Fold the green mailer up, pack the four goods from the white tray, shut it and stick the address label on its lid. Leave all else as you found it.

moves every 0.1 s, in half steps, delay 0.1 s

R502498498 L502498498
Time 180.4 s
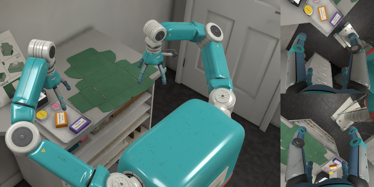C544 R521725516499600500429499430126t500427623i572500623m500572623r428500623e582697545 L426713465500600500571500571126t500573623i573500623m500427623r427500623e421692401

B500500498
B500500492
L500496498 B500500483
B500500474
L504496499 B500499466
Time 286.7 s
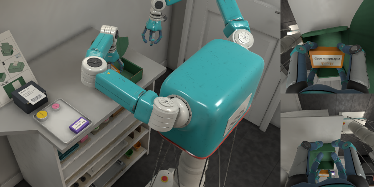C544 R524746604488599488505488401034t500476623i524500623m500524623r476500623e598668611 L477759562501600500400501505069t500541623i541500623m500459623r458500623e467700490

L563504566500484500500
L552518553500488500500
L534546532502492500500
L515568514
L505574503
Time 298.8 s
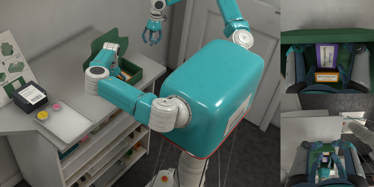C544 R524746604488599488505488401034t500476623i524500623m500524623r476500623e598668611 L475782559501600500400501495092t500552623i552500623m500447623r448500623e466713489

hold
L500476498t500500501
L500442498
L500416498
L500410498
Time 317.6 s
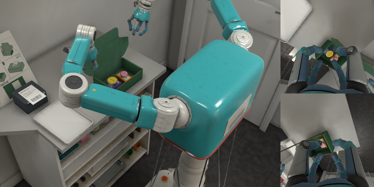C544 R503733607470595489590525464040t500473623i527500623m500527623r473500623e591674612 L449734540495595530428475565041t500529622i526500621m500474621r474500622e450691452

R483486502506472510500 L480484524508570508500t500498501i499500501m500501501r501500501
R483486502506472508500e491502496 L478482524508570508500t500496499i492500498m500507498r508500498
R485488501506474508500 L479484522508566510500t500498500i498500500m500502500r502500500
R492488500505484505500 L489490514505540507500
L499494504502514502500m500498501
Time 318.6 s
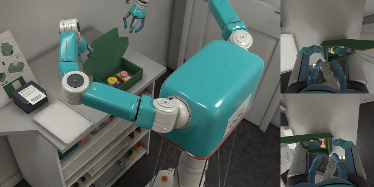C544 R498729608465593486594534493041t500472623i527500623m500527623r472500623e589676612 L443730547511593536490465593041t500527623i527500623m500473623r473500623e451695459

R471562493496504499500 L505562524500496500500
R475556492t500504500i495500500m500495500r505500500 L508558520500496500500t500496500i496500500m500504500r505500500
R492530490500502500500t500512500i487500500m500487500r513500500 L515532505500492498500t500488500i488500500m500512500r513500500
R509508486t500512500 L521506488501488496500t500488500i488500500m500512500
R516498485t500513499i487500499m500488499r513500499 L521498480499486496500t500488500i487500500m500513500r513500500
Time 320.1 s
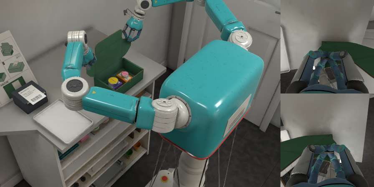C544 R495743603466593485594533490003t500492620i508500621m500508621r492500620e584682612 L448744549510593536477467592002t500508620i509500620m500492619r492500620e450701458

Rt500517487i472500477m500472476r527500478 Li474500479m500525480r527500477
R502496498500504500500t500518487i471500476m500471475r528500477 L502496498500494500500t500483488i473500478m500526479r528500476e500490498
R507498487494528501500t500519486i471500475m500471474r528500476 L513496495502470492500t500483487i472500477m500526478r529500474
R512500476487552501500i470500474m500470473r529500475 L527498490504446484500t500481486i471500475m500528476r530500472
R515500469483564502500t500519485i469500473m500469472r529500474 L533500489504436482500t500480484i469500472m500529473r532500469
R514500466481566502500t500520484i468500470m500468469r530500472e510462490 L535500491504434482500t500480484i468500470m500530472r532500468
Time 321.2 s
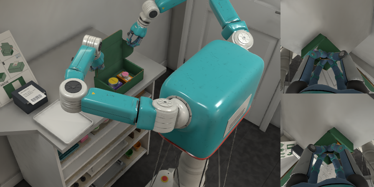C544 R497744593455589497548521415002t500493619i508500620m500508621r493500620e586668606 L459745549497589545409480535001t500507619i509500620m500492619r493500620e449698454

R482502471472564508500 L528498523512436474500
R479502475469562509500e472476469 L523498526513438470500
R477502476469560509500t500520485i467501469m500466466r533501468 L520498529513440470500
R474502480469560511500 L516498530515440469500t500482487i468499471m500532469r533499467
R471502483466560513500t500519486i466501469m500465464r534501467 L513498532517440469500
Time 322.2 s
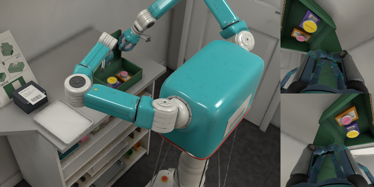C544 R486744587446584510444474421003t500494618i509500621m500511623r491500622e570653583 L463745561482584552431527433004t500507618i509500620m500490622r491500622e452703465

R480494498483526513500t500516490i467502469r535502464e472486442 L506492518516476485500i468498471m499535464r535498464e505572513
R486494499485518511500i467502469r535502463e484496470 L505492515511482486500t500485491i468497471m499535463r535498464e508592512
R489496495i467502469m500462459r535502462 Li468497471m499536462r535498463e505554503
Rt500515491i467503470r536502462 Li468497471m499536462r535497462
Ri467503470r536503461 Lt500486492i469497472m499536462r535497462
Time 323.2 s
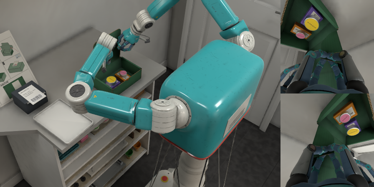C544 R487744587447584509451478415003t500494618i508500620m500510623r491500622e571653582 L464745560485584552424523440003t500507618i509500620m500490622r491500622e452713464

R529500490525434499500i467504470r536503461 L515498471496566528500i469496473m499535460r535497462
R533504491525432506500i468504470r535503461 L513502468502568527500i470496473m499535460r535497462
R533512491526436510500t500513493i468504471r535503462e533510536 L514508466506564526500i470496473m499535460r535497462
R533516489526442514500i468504471m500463457r535503462e531514536 L516514467511558525500t499487493i470496474m499535460r535497462
R525518487517458514500i468504472r535503462e529524543 L516516475514542520500i470496474m499535460r535497462
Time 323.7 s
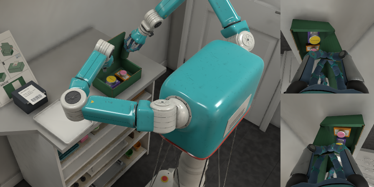C544 R495747586444583501499501400003t500493619i508500620m500510622r491500622e578654591 L466747552492583555401500485003t500507619i509500620m500490622r491500622e449712455

R515516487509476514500i468504471r535503461e522536546 L515512487516524512500i470496474m499535460r535497462
R508518483503486515500i468504471m499463456r536503461e525548553 L516512493515512507500t499488493i470496474m499535459r535496461
R505518485503490515500i468504472r536504461e529564562 L515512495515508505500t499488493i470495474m499535459r535496461
R505518485503492515500t500512494i468504472r536504461e528570560 L515514497516508504500t499488494i470495475m499536459r535496461
R505526485502492517500i468504471m499462455r536504460 L513520497517510506500t499489494i470495475m499536459r535496461
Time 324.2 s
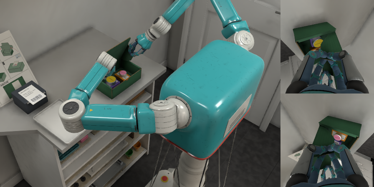C544 R500751584433575501512512402003t500494619i508500620m500510623r491500622e587666606 L468752547490575566401489498004t500507618i509500620m500490622r491500622e449718445

R505542485508490520500t500511495i468505472m499462455r536504460 L515536495520510511500t499489495i471495475m499536458r535496461
R507556487511490523500i468505472r536504460e521624554 L518550494521510515500t499489495i471495475m499536458r535496461
R504562491512492519500t500510496i468505472m499462454r536504460e520628546 L515556497517508514500t499490496i471495475m499536458r535496461
R502552492509494514500i468505472m499462454r536504460e512604527 L513546499514506511500t499490495i471495475m499536457r535496460
R499532494i468505472m499462453r536504459e506558512 L508526500i471495476m499536457r535496461
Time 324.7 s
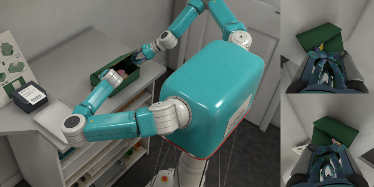C544 R502762582421561508511527404004t500493619i508500620m500510623r491500622e592693618 L470763546481562577403475497004t500508619i509500620m500490622r491500621e451731439

R499514496498496502500i469505473m499462453r536504460 L506508501i471495476m499536457r535496461
Rt500510496i469505473m499462453r536504460 Lt499490496i471495476m499536456r535496461
Ri469505472m499462452r536504459 Lt499490496i471494476m499536456r535496461
Rt500506498i479502486m499471475r527504478 L505502503498504498500t499490496i471494476m499536455r535496460
Rt500501500i496501498m500494497r505501497 L505502503498502502500t499491496i472494476m499536455r535496460
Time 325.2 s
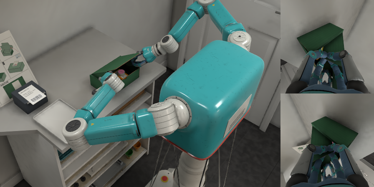C544 R502763582420560509510528405004t500493619i508500620m500510623r491500622e592696618 L470764545481560577404473497004t500508619i509500620m500490622r491500621e452733438

Rt500499500i501500500m500501500r499500500 L505502503497500503500t499491496i472494476m498536455r535496460
Rt500497500i503500500m500502500r498500500 L505502503497498505500t499491497i472494477m498536455r535496461e501498515
R503504497t500496500i504500500m500503499r497500499 L505500503495498505500i472494477m498536455r535496461
R515496489t500493501i508500501m500508499r493500500e513508505 L506500501495498505500t499490496i472494477m498536455r535496461
R524488483t500487503i510500502m500511499r489500500e524518510 L506500499497498505500t499490496i472494477m498536455r535496461
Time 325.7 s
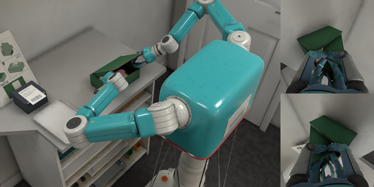C544 R503764581421561506512526404011t500489619i511500620m500514623r487500622e593696619 L470764546472561575406467492004t500508619i509500620m500491621r492500621e452733442

R529484482t500485504i509500502m500512499r488500501e526516510 L504502499t499490495i472494477m498535455r534496461
R531484482t500488503i507500501m500506500r489500501e525516508 Lt499490495i472494478m498535456r535496460
R531484480t500498502i507500502m500501501r490500501e525518508 Lt499490495i472494478m498535456r535496460
R535486491i507500502e537526508 Lt499490495i472494478m498534456r534496460
R540492521r495500501e565522513 Lt499490495i473494478m499535455r534496461
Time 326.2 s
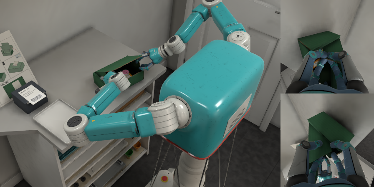C544 R511761576421561506513526404036t500475623i521500622m500524623r474500623e599701621 L471764546470561574407465491002t500508620i508500620m500492620r493500620e452733443

R547496547498500498500i501500501m500499500r499500501e588516510 Lt499490494i472494478m499535454r533495463
R550492559i499500500r507500499e595504505 Lt499491495i472494478m499535453r534495463
R544482559496504489500r516500498e576478499 Lt499492495i472493478m498534456r535495462
R525460553491508475500r526500496 Lt500481483i469500472m500531471r534500469
R508440545487512466500r533500494
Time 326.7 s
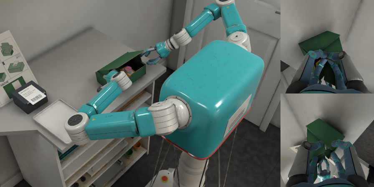C544 R521757589429570505515522404032t500477623i523500623m500523623r467500625e617698622 L471764547470561573407465492001t500507620i509500620m500492620r492500620e452734444

R494432527486508462500r513500497 Lt500480482i469500471r531500471
R488434524487508458500r502500500
R487432522485508458500e456456488
R483430519484508453500e441470489
R476426515483508449500
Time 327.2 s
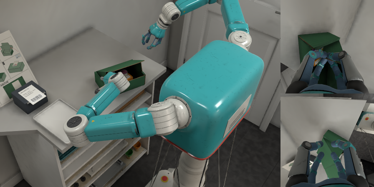C544 R519742595457590500512506401032t500477623i523500623m500523623r479500623e611683619 L471764546471561574407465492001t500506619i509500620m500492620r492500620e452734443

R461434499484506451500t500493500i507500500m500507500r492500500
R447458474490504461500t500489500i511500500m500511500r488500500
R434484454496502470500t500494500i506500500m500506500r493500500
R426500444499502477500t500490500i511500500m500511500r489500500
R421504439500500482500t500496500i505500500m500505500r495500500
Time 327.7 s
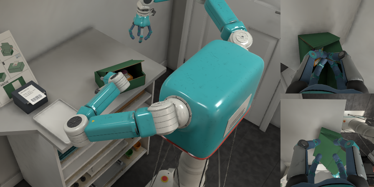C544 R506731589493599492508492401049t500468624i530500623m500531623r469500623e584678610 L471764546471561574407465492001t500506619i509500620m500492620r492500620e452733443

R420506437500500484500t500488500i513500500m500513500r487500500
R422506437500500484500t500496500i505500500m500505500r495500500
R425506440501500486500t500490500i511500500m500511500r489500500
R436504449501500488500t500485500i516500500m500516500r484500500 Lt500481484i468500470
R463500471t500478500i524500500m500523500r476500500
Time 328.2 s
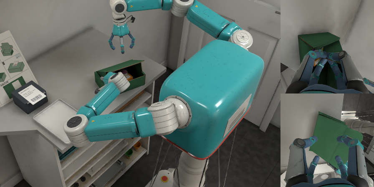C544 R486734573509599491507491401073t500456624i543500624m500543624r457500623e555682588 L471764546471561574407465492001t500506619i509500620m500492620r492500620e452733443

R490498492t500481499i520500499m500520499r480500499
Rr488500499
Ri505500499
Rr498500500
hold
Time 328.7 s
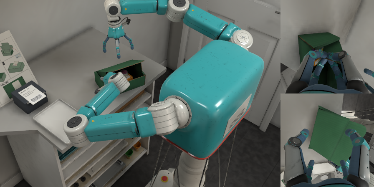C544 R483734570510599491507491401117t500435623i565500623m500565623r435500623e549685581 L471764546471561574407465492001t500506619i509500620m500492620r492500620e452733443

hold
R509504486500520500500
R516512473500538500500
R519516469500544500500
R519516469500542500500 Lt500485489i474501479m501525480r525501480
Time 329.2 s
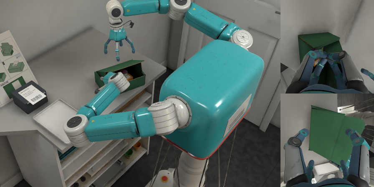C544 R485736567508599490489491401118t500434623i565500623m500566623r434500623e551684583 L471764546471561574407465492001t500506619i509500620m500492620r492500620e452733443

R513516478500528500500 Lt500495496i490500494m500510494r510500494
R506516491500514500500 Lt500501500i501500500m500499500r499500500
R501510496 Lt500502500i502500500m500498500r498500500
R500502498 L502498498t500503500i504500500m500497500r497500500
L507492485t500504500i505500500m500496500r496500500
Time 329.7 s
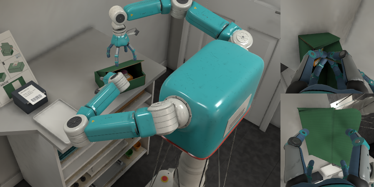C544 R487741563507599488471491405118t500434623i565500623m500566623r434500623e553684587 L471764546471561574407465492006t500509620i510500620m500490620r490500620e452733443

L512486472t500510502i511500502m500489501r489500501
L514484464t500511503i512500503m500489502r488500502
L512484464t500510503i508500503r491500502
L512486464t500505502m500495502
L508486465
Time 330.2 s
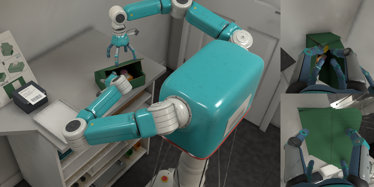C544 R487741563507599488471491405118t500434623i565500623m500566623r434500623e553684587 L474762538471561574406466492029t500522623i522500622m500479622r478500622e452733438

L483490465e495476460
L456494468
L442498468
L440500474497504497500t500504500i505500500m500495500r495500501
L440498493484512488500t500505500
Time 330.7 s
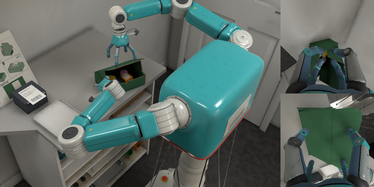C544 R487741563507599488471491405118t500434623i565500623m500566623r434500623e553684587 L463761529473562573406467493033t500523623i523500623m500477623r477500623e451725422

L440492513472520479500t500502500i503500500m500497500r497500500
L440488528466524476500t500508500i508500500m500492500r491500500
L446486531467524474500e489462559
L452488532467524474500t500503500i504500500m500497500r496500500e492488570
L457490529467526474500t500508500i509500500m500491500r492500500e496496581
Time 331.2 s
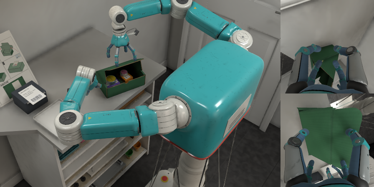C544 R487741563507599488471491405118t500434623i565500623m500566623r434500623e553684587 L449760534499582557402487517050t500532623i531500623m500469623r468500623e448713429

L458490530468524476500t500508500i508500500m500492500r493500500e502498593
L461490528470522477500t500507500r493500500
L476492517481514485500
L493498505
L498498498500500500500
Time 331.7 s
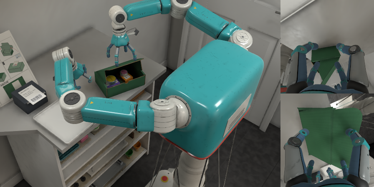C544 R487741563507599488471491405118t500434623i566500623m500566623r434500623e553684587 L440759540525591534407512535065t500539623i539500623m500461623r461500623e449712452

L500496498
hold
R502500498 L501498504500496502500t500503500i503500500m500497500r497500500
R506510491504500501500 L502504535491472504500t500511500i512500500m500488500r489500500
R512522482507500504500i501500501 L504512575482444506500t500503500i503500500m500497500r497500500
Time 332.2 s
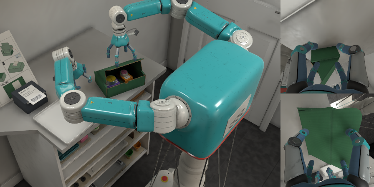C544 R487742562507599489471492405118t500434623i566500623m500566623r434500623e553684587 L440759543520592534404512526072t500543623i542500623m500458623r458500623e450711456

R515528479509500506500 L505516597479428510500t500508500i509500500m500491500r491500500
R513528480509500506500i499500500 L502516599479426512500t500503500i503500500m500497500r496500500
R511526478513500507500i499500500 L501514584481436510500t500512500i512500500m500488500r488500500
R513524480517500508500 L502514572484446507500t500518500i518500500m500482500r482500500
R513526480520500511500i499500500 L507522553488458506500t500523500i523500500m500477500r478500500
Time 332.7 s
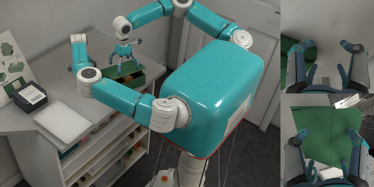C544 R490749558501600499471499404118t500434623i566500623m500566623r434500623e554683588 L439764565497597522405505469093t500553624i553500623m500447623r447500624e460708481

R513528480526498514500 L514534530493474505500t500516499
R512530476527498514500 L517544508497486503500i508500499
R512530474529500515500m500499501e486478464 L519548498
R511522480524500512500e487480466 L515536495
R506508491e494490482 L509516496
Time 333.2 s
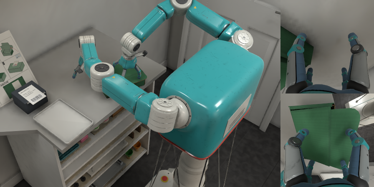C544 R493758552488596524470519406117t500434623i565500623m500565623r434500623e552678580 L443776571491598517412500452126t500573623i572500623m500427623r427500623e470714494

Rm500501500
R502498500500500500500
hold
hold
R506512493515500507500 L502496498
R507526487527500514500 L504496499
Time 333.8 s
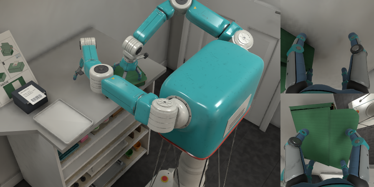C544 R493758552487596525470520407118t500434623i565500623m500566624r434500623e551677580 L443777570491598517412500452126t500573623i572500623m500427623r427500623e470714493

R507526485526500514500 L505496497
R507522489521498509500e483514476 L505496497
R507526487517494506500m500501499e483582523 L506498499
R504524493517498508500e490652561
R498524508524504514500e496668546 L502498498e498502500
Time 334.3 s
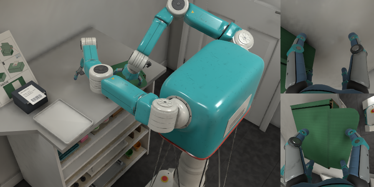C544 R494765549476587543469535412118t500434623i565500623m500565623r434500623e547683575 L444776570491598517412500452126t500573623i572500623m500427623r427500623e470714493

R497522512526504514500e497630514 L504496499e497498495
R505496495503502503500e504560509 L507496495
R512464484478500487500t500499501i501500501m500501501r499500500e510500519 L507496497
R509442486466500480500t500499500i502500500e515474526 L506494499
R506434491462500479500t500496500i504500500m500503501r496500500e520474531 L509496498
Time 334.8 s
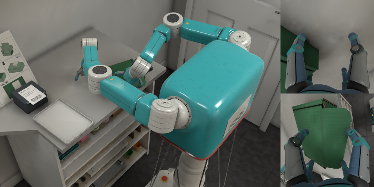C544 R495765548475585546467537413119t500434623i566500623m500567623r434500623e547707583 L445777570491598517412500452126t500573623i572500623m500427623r427500623e469714492

R499432504463500481500t500494500i506500500m500505500r494500500 L505496495
R492436517467500482500 L507496497
R495460513480500489500
R499484504 L502498498
hold
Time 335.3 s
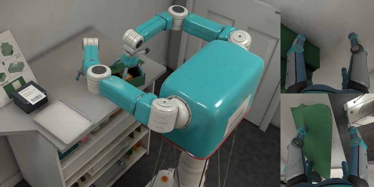C544 R495750549490598519471515405126t500427623i573500623m500573623r427500623e552702589 L446776570491598517412500452126t500573623i572500623m500427623r427500623e468713491

Lm500500499
R500498502
R492498517
R487500532
R486506536505500503500
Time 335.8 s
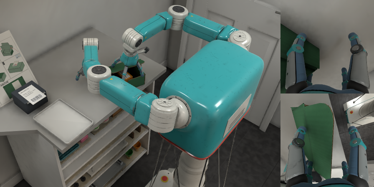C544 R494750551490598519471515405126t500427623i573500623m500573623r427500623e552702590 L446777570491598517412500452126t500573623i572500623m500428623r427500623e468713491

R484514533511498505500
R485522529513498507500 Lm500498500
R485526529511500507500
R484534533507502504500m500499501
R484536533i497500501
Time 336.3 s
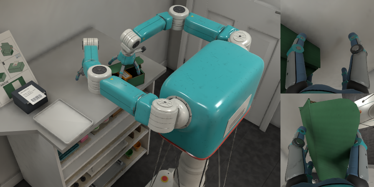C544 R490754559486596526472521406126t500427623i575500623m500574622r427500623e553703591 L446776570491598517413500451126t500573623i572500623m500428624r427500623e468713491

R488536528m500497502
R488534524493504496500t500505502m500495502r504500502
R492528517483504492500t500507503r506500503
R497522512478502489500t500508503m500494502r507500503 Lm500497498
R498520508476502486500t500510504m500495503r509500504
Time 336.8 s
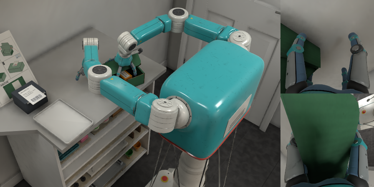C544 R486761565486596525472520406126t500421620i573500623m500575622r422500621e553707592 L446776570491598517413501451126t500573623i572500623m500428624r427500623e468713491

R501520504476504486500t500513505r511500505
R502520500476504488500t500514506r513500506
R504520499476502488500t500516506m500495502r515500506
R504520499476502488500t500517507i501500500r516500506
R505514497479502491500t500515505m500495502r515500505 Lm500496499
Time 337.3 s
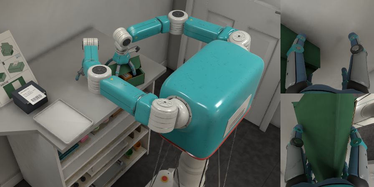C544 R486764566496599509473508404126t500425622i572500623m500573623r424500622e553711591 L446777570491598517413500451126t500573623i572500623m500428623r427500623e468714491

R506514493481502492500t500514505m500495501r514500505
R506516491481502492500t500515505r515500505 L504498499
R508516490480502489500r516500505
R508512490478502489500t500516505i499500500 Lm500498499
R509510486478502489500r517500506 Lm500499499
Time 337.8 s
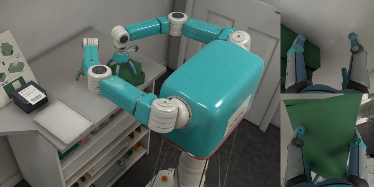C544 R486764565501600501473501404126t500425622i573500623m500573623r424500621e553712591 L446776570491598517413500451126t500573623i572500623m500426623r427500623e468713491

R510510484478502489500t500517505r518500506
R509512486481502492500r519500507
Rt500517505m500496502r520500507 Lm500501500
Rr519500506
Lm500502501
